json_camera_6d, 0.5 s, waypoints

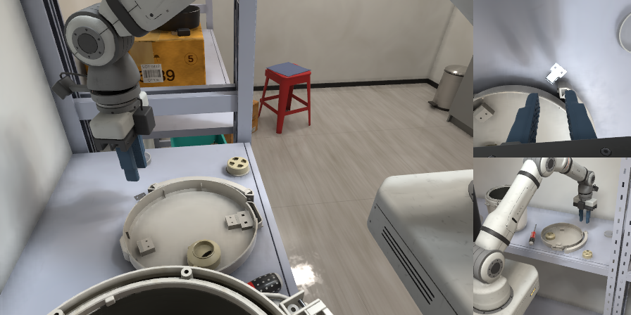R -175 18 552, 2 81 59, 11 -58 80, 27. Camera 408, 1 -82 -57
{"arm": {"position": [-0.175, 0.018, 0.552], "rotation": [-0.994, -0.048, 0.101, 0.110, -0.584, 0.804], "gripper": 0.027}}

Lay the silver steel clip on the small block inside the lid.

{"arm": {"position": [-0.185, 0.041, 0.564], "rotation": [-0.990, -0.087, 0.111, 0.141, -0.559, 0.817], "gripper": 0.027}}
